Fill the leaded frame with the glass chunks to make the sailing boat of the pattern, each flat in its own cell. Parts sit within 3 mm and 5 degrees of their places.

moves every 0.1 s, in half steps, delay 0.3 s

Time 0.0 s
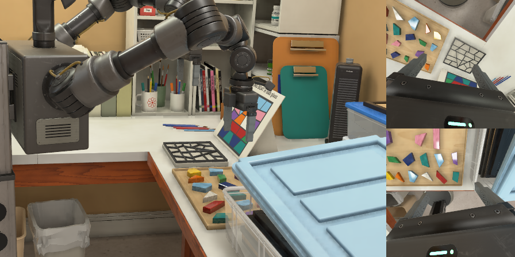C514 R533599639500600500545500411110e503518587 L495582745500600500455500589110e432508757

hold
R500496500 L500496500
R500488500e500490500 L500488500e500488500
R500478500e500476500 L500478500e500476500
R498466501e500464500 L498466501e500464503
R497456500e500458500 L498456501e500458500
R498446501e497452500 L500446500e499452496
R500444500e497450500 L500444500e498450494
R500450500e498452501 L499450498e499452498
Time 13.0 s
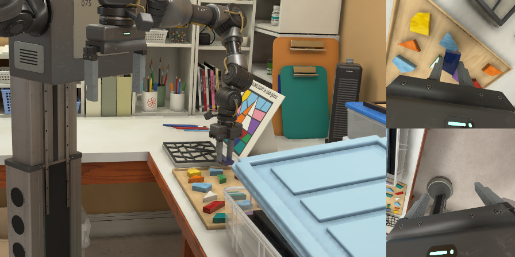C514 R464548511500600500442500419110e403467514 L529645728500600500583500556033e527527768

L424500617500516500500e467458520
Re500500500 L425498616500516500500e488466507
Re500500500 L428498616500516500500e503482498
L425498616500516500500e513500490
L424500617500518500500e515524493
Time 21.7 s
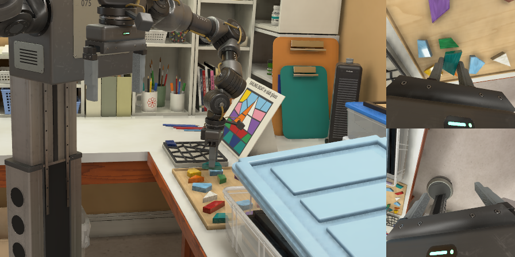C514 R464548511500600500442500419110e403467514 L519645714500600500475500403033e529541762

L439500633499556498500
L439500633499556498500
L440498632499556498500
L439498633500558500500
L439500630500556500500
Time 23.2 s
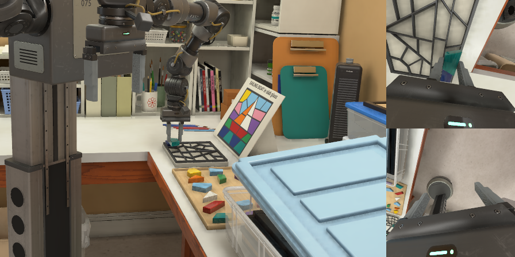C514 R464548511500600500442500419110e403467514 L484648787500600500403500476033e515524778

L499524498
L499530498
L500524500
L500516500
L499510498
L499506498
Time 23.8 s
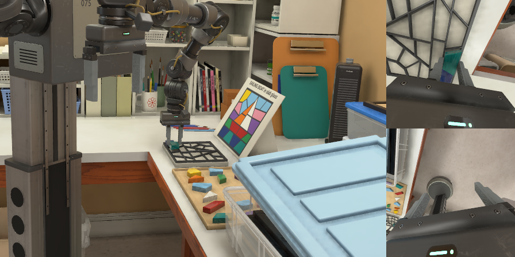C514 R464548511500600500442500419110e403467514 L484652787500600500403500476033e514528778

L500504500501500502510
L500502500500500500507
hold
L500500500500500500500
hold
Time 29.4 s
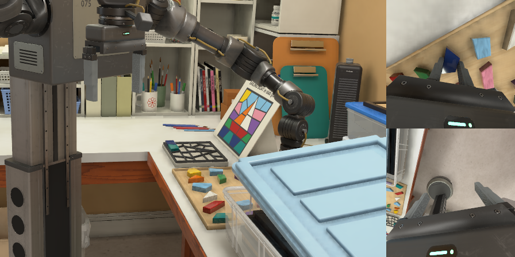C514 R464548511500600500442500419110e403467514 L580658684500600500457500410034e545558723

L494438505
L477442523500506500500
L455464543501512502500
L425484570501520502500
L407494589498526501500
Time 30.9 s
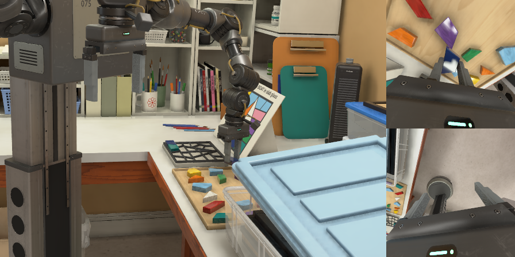C514 R464548511500600500442500419110e403467514 L535645728500600500423500436033e525531770

L393500603500528500500
L393500603500530500500
L400504597499528498500
L414506584499524498500
L438512560500516500500
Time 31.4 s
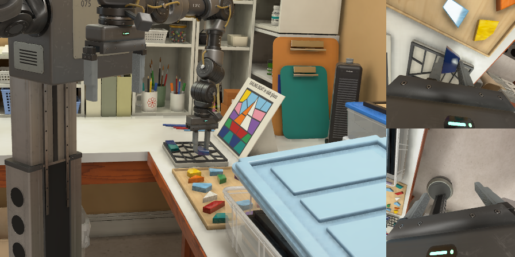C514 R464548511500600500442500419110e403467514 L507645754500600500409500458033e518517776

L464512532500510500500
L486510511
L497506502
hold
hold
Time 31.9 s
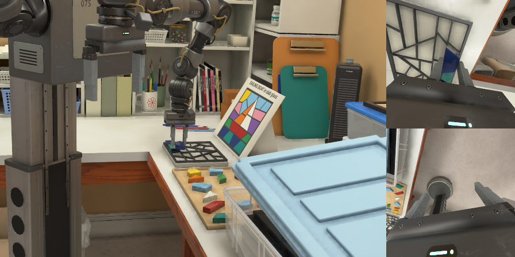C514 R464548511500600500442500419110e403467514 L488647772500600500403500475033e516521777

hold
L500512500502500499500
L499524498
L499528498
L500524500
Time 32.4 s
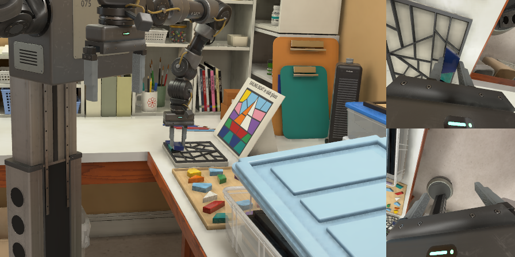C514 R464548511500600500442500419110e403467514 L488648773500600500403500475033e516522778

L500516500
L499510498
L500504500
L500502500500500500510
L500502500500500500507
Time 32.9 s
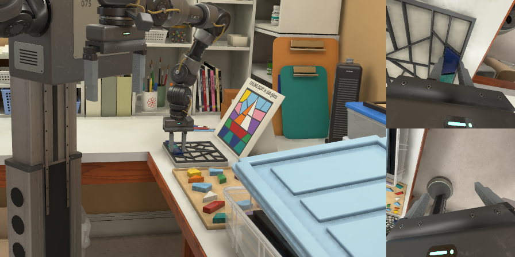C514 R464548511500600500442500419110e403467514 L488654772500600500403500476033e516527777

hold
hold
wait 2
L500488500
L500476497
L503466490500496500500
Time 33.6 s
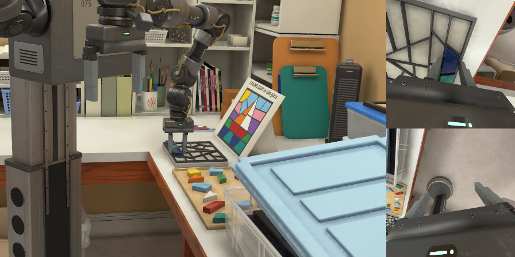C514 R464548511500600500442500419110e403467514 L488655772500600500403500476040e515528777

L506464475500492500508
L516474442500482500500
L527488404500472500500
L535498375500464500500
L538500362500460500500
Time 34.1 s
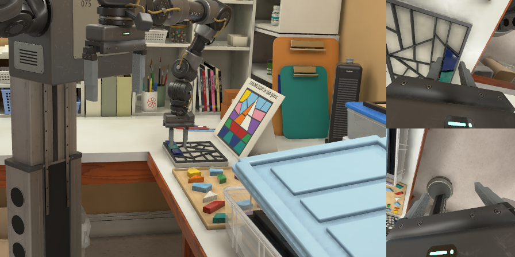C514 R464548511500600500442500419110e403467514 L489648769500600501404500472040e516523777

L538500359500458500500
L538500357500458500500e528562471
L538500357500458500500
L540500358500458500500
L537502358500456500500
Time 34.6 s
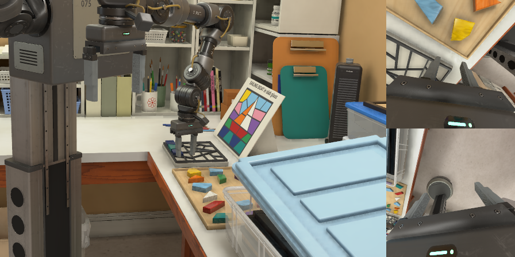C514 R464548511500600500442500419110e403467514 L497648737500600501418501442048e519527775

L540500358500456500500
L540500358501458502500
L540502358501458502500e568568349
L537502358501456502500e563548343
L537502358501456502500e561518334
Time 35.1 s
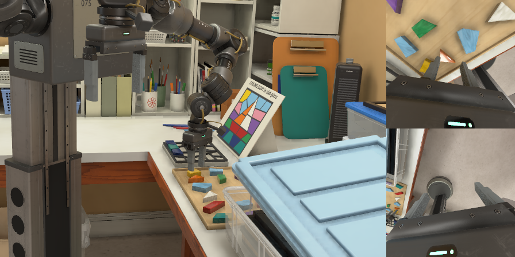C514 R464548511500600500442500419110e403467514 L507647702501600499444500417048e531549757

L535500359503456500500e554500337
L537500361503458500500e542486341
L537500358500458500500e526486354
L538500359500458500500e517478361
L534504370500460500500e503486379
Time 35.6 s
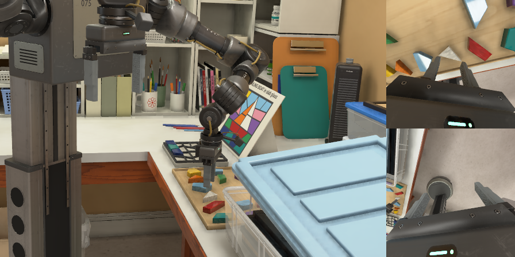C514 R464548511500600500442500419110e403467514 L517647666500600500478500402048e546558719

L532508384500464500500e492496398
L521514419500476500500
L512514453499486498500
L503512485
L503506498
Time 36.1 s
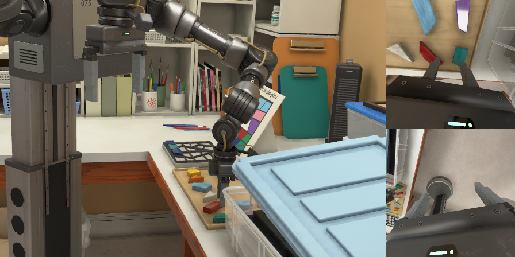C514 R464548511500600500442500419110e403467514 L526649634500600501512501401048e549555686

L501504502
hold
hold
hold
hold
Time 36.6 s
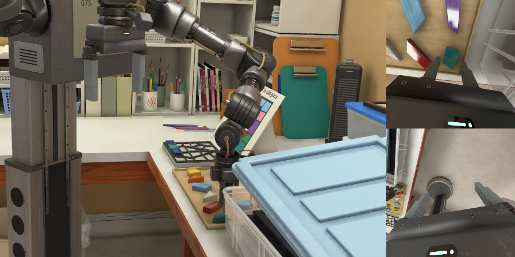C514 R464548511500600500442500419110e403467514 L527651630500600500516500401048e547556681

hold
L498514501
L498528501
L498532501
L500526500
L500516500
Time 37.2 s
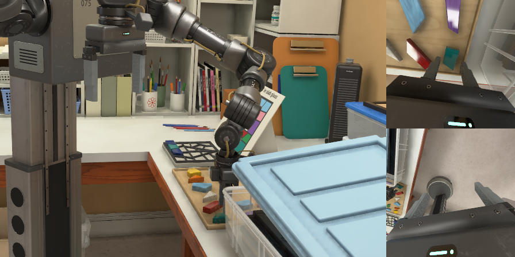C514 R464548511500600500442500419110e403467514 L527652630500600500516500401048e547557681

L500508500498500501460
L500502500498500501460
L500500500500500500460
hold
L500500500500500500466
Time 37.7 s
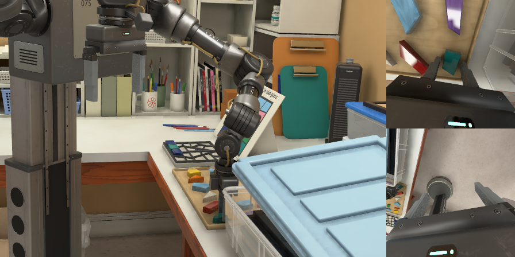C514 R464548511500600500442500419110e403467514 L527658630500600500515500401048e545560681

hold
L500498500
L500490500
L500478500
L498456501
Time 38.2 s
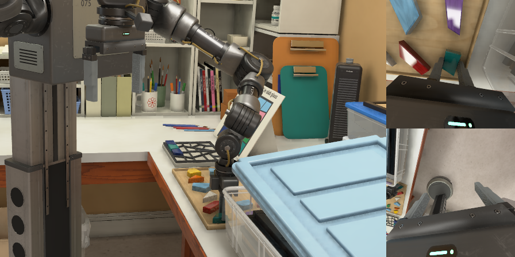C514 R464548511500600500442500419110e403467514 L527658630500600500516500401033e545560681

L498438507500502500500
L494442528500510500500
L486464557500520500500
L475484592501530502500
L468496616501538502500e511490590
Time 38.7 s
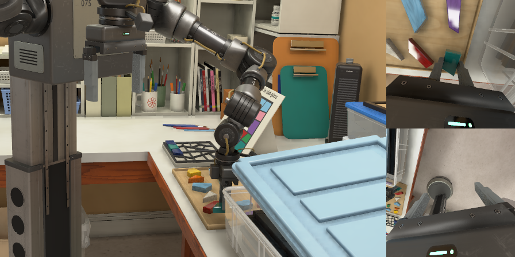C514 R464548511500600500442500419110e403467514 L526648631500600499514499401033e548556682

L465500631500542500500
L463500635500544500500
L461500633500544500500
L461500636501544502500
L463500635500544500500
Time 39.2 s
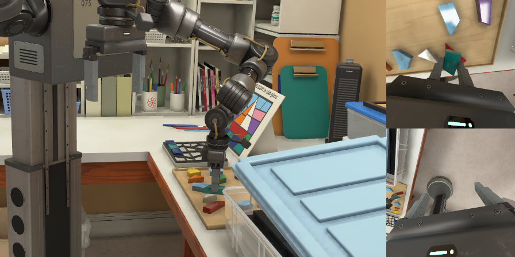C514 R464548511500600500442500419110e403467514 L520645657500600499485499401033e551552701

L463500635500544500500
L463500635500544500500
L463498635500546500500
L463498635500546500500
L461500633500544500500
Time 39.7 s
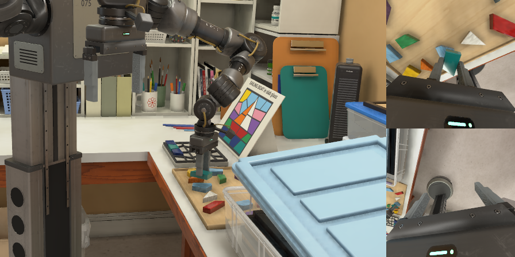C514 R464548511500600500442500419110e403467514 L510645690500600500449500414033e545550733

L463500635500544500500
L464498634498546501500
L465498635497546500500
L466500632499546498500
L467504624499542498500
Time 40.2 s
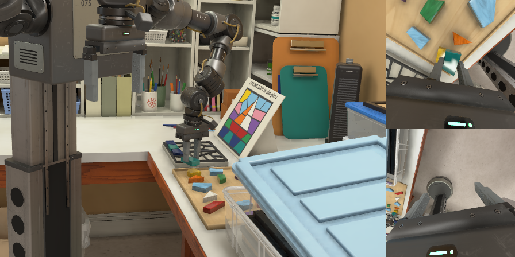C514 R464548511500600500442500419110e403467514 L500645727499600501418500443033e523532771

L470508609500538500500
L479510577500526500500
L489512544500516500500
L495510516
L498508504
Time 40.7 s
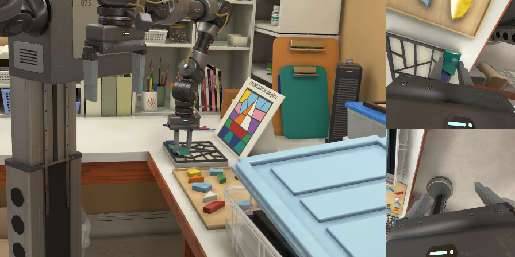C514 R464548511500600500442500419110e403467514 L492646756500600500404500473033e516521777

hold
hold
hold
L500512500
L499524498
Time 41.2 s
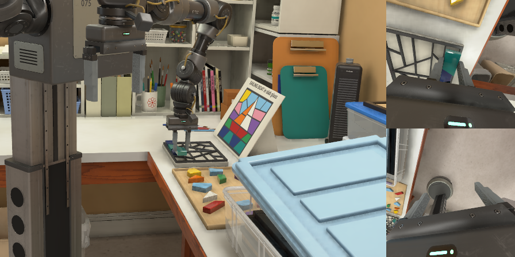C514 R464548511500600500442500419110e403467514 L492648758500600500403500476033e517522777

L499528498
L500524500
L500516500
L500510500
hold
L497502500500500500510
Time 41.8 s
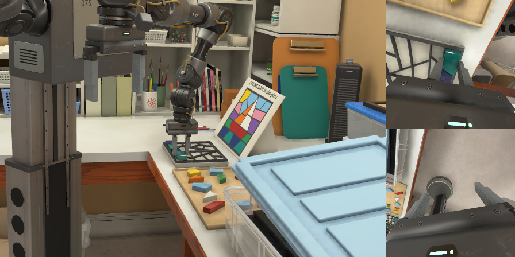C514 R464548511500600500442500419110e403467514 L492654758500600500403500476033e518528776

L498502501500500500507
L500500500
L500500500
hold
hold
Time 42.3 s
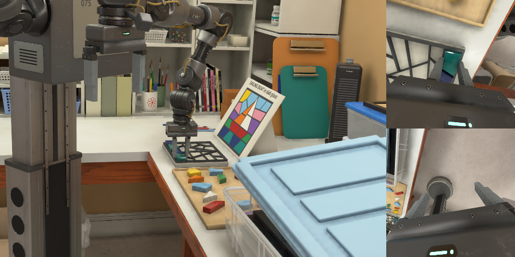C514 R464548511500600500442500419110e403467514 L492655758500600500403500475036e518529775

hold
hold
hold
hold
L500490500
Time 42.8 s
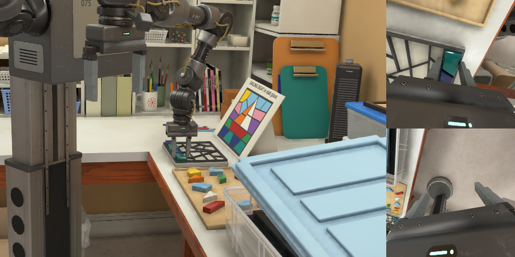C514 R464548511500600500442500419110e403467514 L492655758500600500403500475040e518529775

L502478499500498500500
L508466494500494500500
L522462486500486500517
L549472465500466500500
L578488445500446500500
L603498428500430500500
L613500423500424500500
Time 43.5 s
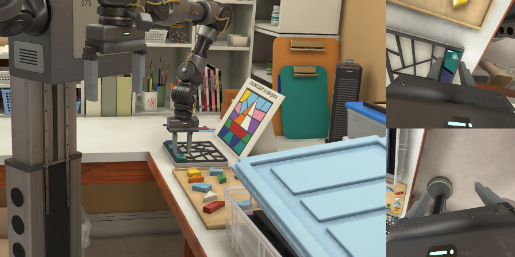C514 R464548511500600500442500419110e403467514 L493649757500600500404500471040e517523777

L619502418500420500500
L617500420500418500500
L617500420500418500500
L614500422501420502500
L607506425501426502500e550544444
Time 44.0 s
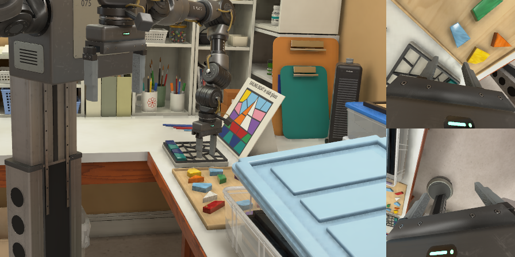C514 R464548511500600500442500419110e403467514 L518648740500600500435500424057e520524774

L594510432500432500500
L569514452502452499500
L538516473502472499500
L513512490
L504506499
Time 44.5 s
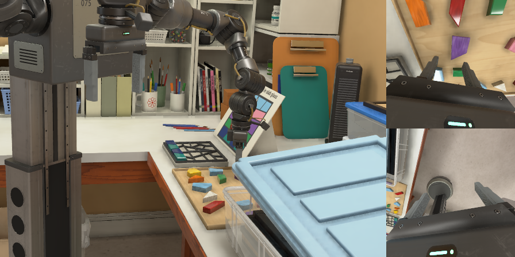C514 R464548511500600500442500419110e403467514 L545648721500600499496499400057e531534762

hold
L500502500
hold
hold
hold
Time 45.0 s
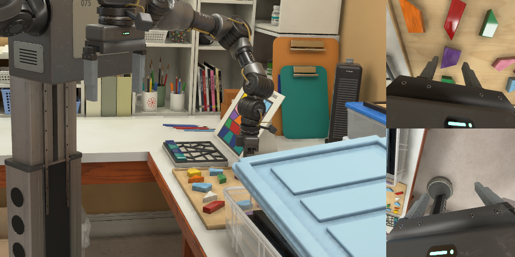C514 R464548511500600500442500419110e403467514 L550651718500600500508500400057e534538758

hold
L498514501
L498528501
L498532501
L500526500
L500516500
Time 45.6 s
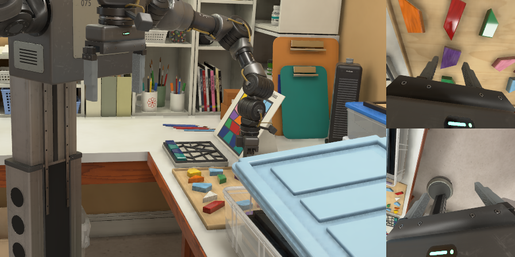C514 R464548511500600500442500419110e403467514 L550652717500600500508500400057e534538758

L500508500500500500460
L500502500500500500460
L500500500500500500460
L500500500500500500460
L500498500500500500490
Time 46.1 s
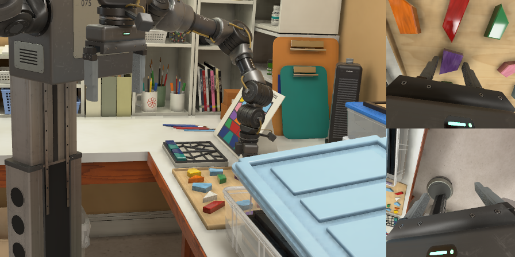C514 R464548511500600500442500419110e403467514 L550658718500600500508500400057e534542756

L500490500500500500490
L500478500500500500490
L498454501
L495438504500504500500
L480444520500518500500
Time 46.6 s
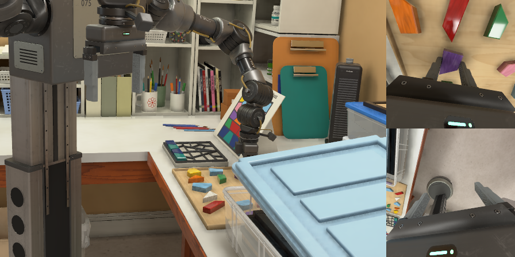C514 R464548511500600500442500419110e403467514 L550657718500600500508500400042e534542756

L463464541500536500500
L438484568500556500500
L423494587498572501500
L413498597498582501500
L410498600500586500500
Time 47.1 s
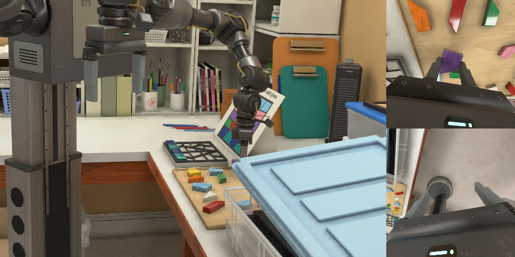C514 R464548511500600500442500419110e403467514 L545645723501600500491500400042e531533763

L410498600500588500500
L412500598500586500500
L417504592500580500500
L427506582500572500500
L450510559500550500500
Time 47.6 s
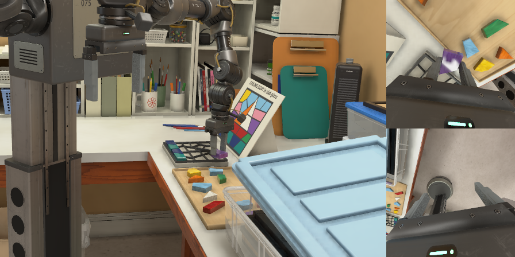C514 R464548511500600500442500419110e403467514 L521645750500600500423500436042e518518776

L471512535500530500500
L489510511
L497506502
hold
hold
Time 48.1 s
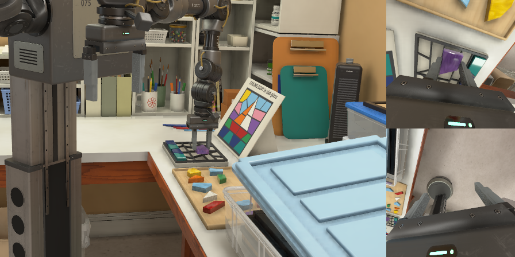C514 R464548511500600500442500419110e403467514 L510648762500600500405500470042e516516778

hold
L498512501500502500500
L500524500
L500528500
L500524500501500502500
L500516500
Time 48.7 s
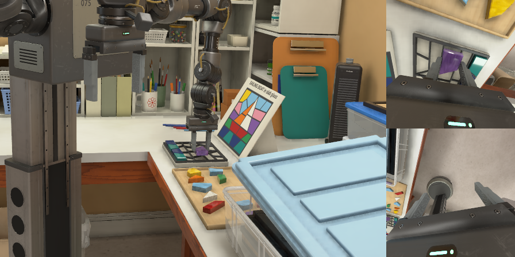C514 R464548511500600500442500419110e403467514 L510650763500600500404500471042e516518777

L499510498
L500504500
L500502500500500500510
L500502500500500500507
hold
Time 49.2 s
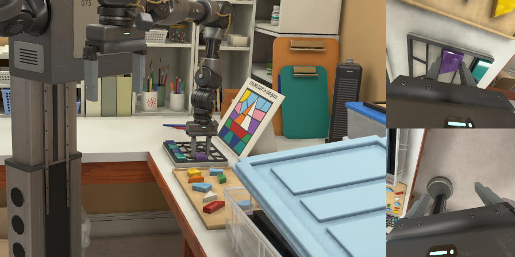C514 R464548511500600500442500419110e403467514 L510654763499600500404499471042e518523776

hold
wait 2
L500488500
L500476497
L505464494500498500500
L513462480500494500505
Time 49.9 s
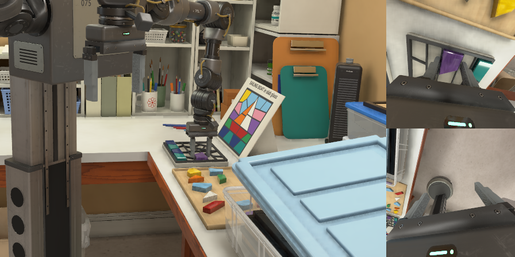C514 R464548511500600500442500419110e403467514 L510655763499600500404499471049e518524776

L533474452500484500500
L556490422500476500500
L573498401500470500500
L578500392500468500500
L582500387500466500500
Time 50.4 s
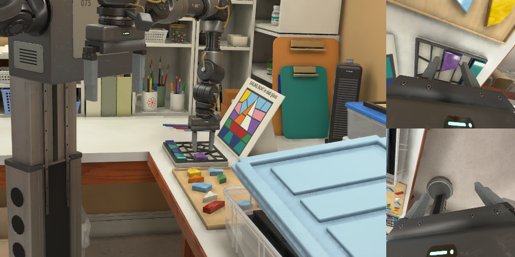C514 R464548511500600500442500419110e403467514 L513648758499600500406500466054e517518777

L583500385500464500500e549556452
L582500387500464500500e556554439
L583500385502466499500
L579500386502466499500
L579500386500466500500
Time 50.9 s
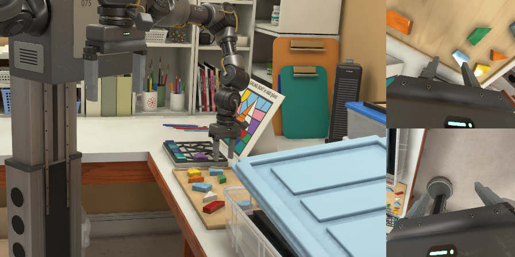C514 R464548511500600500442500419110e403467514 L532648732499600500419499441054e525528770

L580500388500464500500
L582500387500464500500
L582500387502464499500
L579500386502466499500
L580500385500466500500e541522380
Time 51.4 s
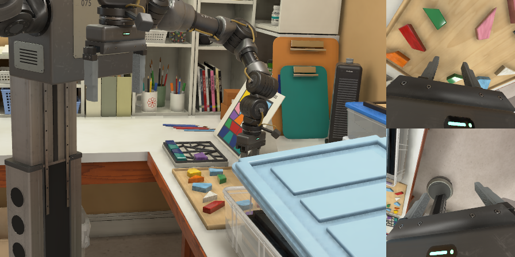C514 R464548511500600500442500419110e403467514 L552648703499600500440499420054e539541750

L580500385500466500500
L582498387502466499500
L579500389500466497500
L576504396500468497500
L568510407499472498500
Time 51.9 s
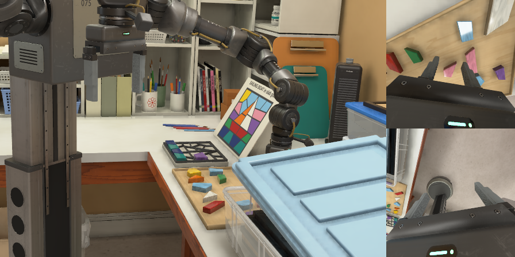C514 R464548511500600500442500419110e403467514 L575648672499600500470500405054e551549715

L547514433500480500500
L526516465502488499500
L511512489
L504508499
hold
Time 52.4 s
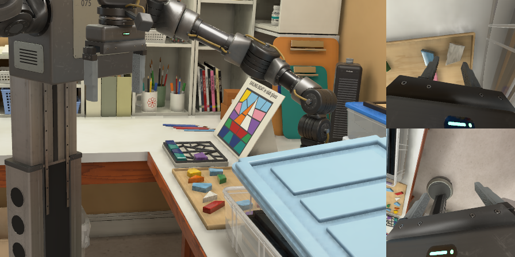C514 R464548511500600500442500419110e403467514 L590649650499600499493499400054e550551686

hold
hold
hold
L500500500
hold
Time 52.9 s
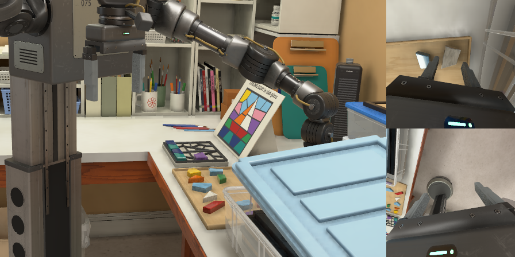C514 R464548511500600500442500419110e403467514 L591651649500600500495500400054e549552680

hold
L500516500
L500530500
L499534498
L500526500
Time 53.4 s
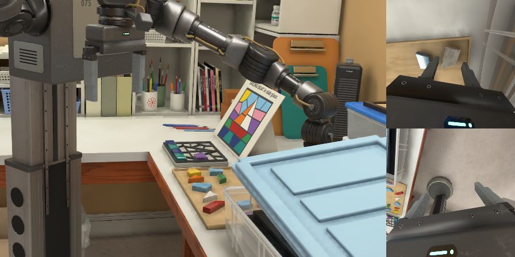C514 R464548511500600500442500419110e403467514 L591651649500600500494500400054e549552680

L500516500
L500508500499500498460
L501502502499500498460
L501500502500500500460
L500500500500500500460
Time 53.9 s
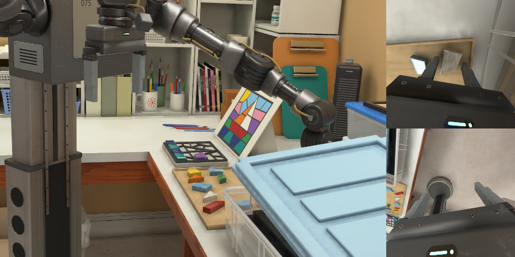C514 R464548511500600500442500419110e403467514 L591658649500600500494500400054e545557673

L499500498500500500490
L500500500500500500490
L500498500500500500490
L500490500
L498478501
